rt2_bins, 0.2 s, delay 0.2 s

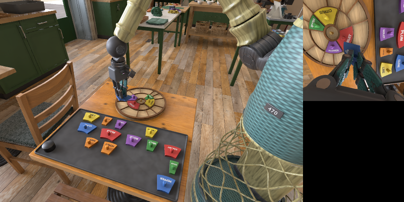R 638 -438 843, 1 0 -100, 90 44 1, 12. Base. Camera 742 229 1299, -30 -74 -61, -93 36 3

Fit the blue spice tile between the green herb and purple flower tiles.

0 98 114 126 128 128 133 255 128 128 128
